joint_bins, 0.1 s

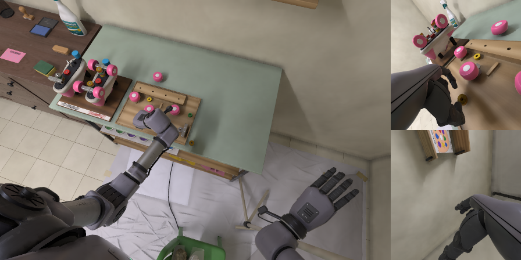R joints -26 0 136 123 21 -151, 444 -255 299, 75 -49 -44, 58 16 80, 96, tips 15 -12 123, 26 105 124, 5 106 125, -16 106 122, -40 102 103. L joints -1 4 84 -33 -84 94, 386 405 35, 0 0 -100, 0 -100 0, 18, tips 16 -24 109, 23 -69 110, 5 -43 74, -11 -40 66, -27 -37 59. Torso joints 602. Base. Head 33 69. Camera 207 30 869, 30 20 -93, 54 -84 0

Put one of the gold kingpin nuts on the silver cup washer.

128 128 128 128 128 128 255 128 128 128 128 128 128 128 128 128 128 128 128 128 128 128 128 128 124 128 131 130 49 128 128 128 128 128 128 128 128 128 128 128 128 128 128 128 128 128 128 128 128 128
